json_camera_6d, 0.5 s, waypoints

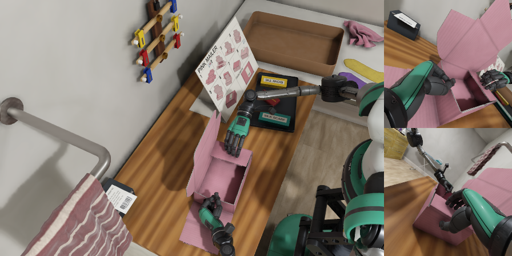R 183 92 1333, -15 91 39, -34 32 -89, 48, tips 15 14 124, 21 77 125, 4 77 125, -12 77 122, -27 80 109. L 89 256 1236, 36 -57 74, 93 29 -22, 0, tips 29 -49 120, 18 -46 123, 7 -44 72, -10 -40 64, -22 -39 58. Base. Camera 1195, -4 -62 -79
{"right": {"position": [0.183, 0.092, 1.333], "rotation": [0.929, 0.264, -0.258, -0.337, 0.320, -0.886], "gripper": 0.048, "thumb": [0.015, 0.014, 0.124], "index": [0.021, 0.077, 0.125], "middle": [0.004, 0.077, 0.125], "ring": [-0.012, 0.077, 0.122], "little": [-0.027, 0.080, 0.109]}, "left": {"position": [0.089, 0.256, 1.236], "rotation": [0.089, -0.769, -0.633, 0.930, 0.292, -0.224], "gripper": 0.000, "thumb": [0.029, -0.049, 0.120], "index": [0.018, -0.046, 0.123], "middle": [0.007, -0.044, 0.072], "ring": [-0.010, -0.040, 0.064], "little": [-0.022, -0.039, 0.058]}, "base": [0.000, 0.000, 0.000]}

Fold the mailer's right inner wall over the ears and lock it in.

{"right": {"position": [0.181, 0.109, 1.346], "rotation": [0.928, 0.266, -0.261, -0.372, 0.641, -0.671], "gripper": 0.030, "thumb": [0.016, 0.023, 0.123], "index": [0.021, 0.074, 0.125], "middle": [0.004, 0.075, 0.125], "ring": [-0.012, 0.072, 0.122], "little": [-0.027, 0.074, 0.109]}, "left": {"position": [0.091, 0.265, 1.247], "rotation": [0.088, -0.767, -0.636, 0.928, 0.295, -0.228], "gripper": 0.000, "thumb": [0.015, -0.038, 0.124], "index": [0.016, -0.056, 0.126], "middle": [0.007, -0.044, 0.072], "ring": [-0.010, -0.040, 0.065], "little": [-0.022, -0.040, 0.058]}, "base": [0.000, 0.000, 0.000]}
